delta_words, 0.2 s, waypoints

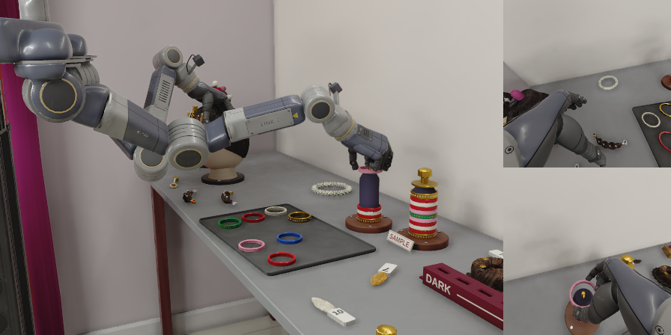R 280 296 1272, 14 83 54, 97 0 -25, 37, tips 16 9 125, 15 79 125, 6 43 68, -10 41 61, -21 40 55. L -93 227 1547, 22 94 -26, -75 0 -66, 96, tips 15 12 123, 21 -106 124, 4 -106 125, -13 -107 122, -28 -104 102. Base. Camera 1209, -1 22 97, 100 3 0

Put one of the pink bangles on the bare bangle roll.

R down 30 tipaway 0 close 15t499505500i500496500m500500500r500499501l500500500 L right 0 B500500500
